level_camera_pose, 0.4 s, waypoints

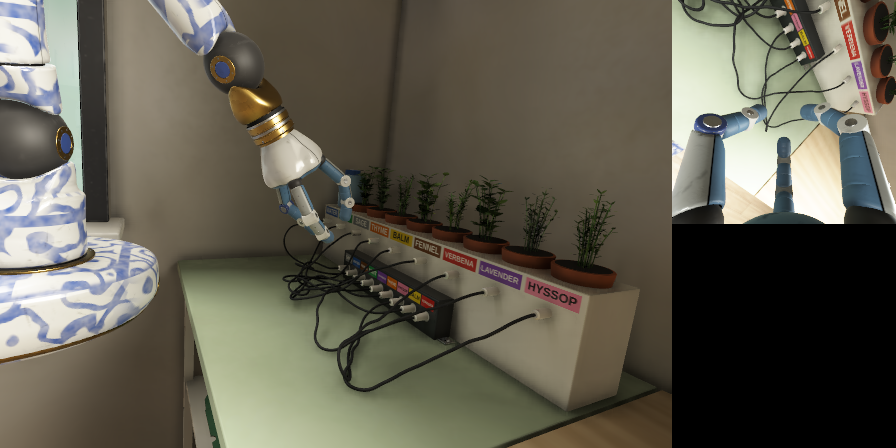R -5 101 575, 52 82 25, 74 -28 -61, 44, tips 0 -30 146, 26 15 147, -26 15 146. Base. Camera 321, 1 17 99, 100 -8 0
R499525394552582525574472439044t500500500i500500500m500500500 B500500500

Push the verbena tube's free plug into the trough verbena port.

done
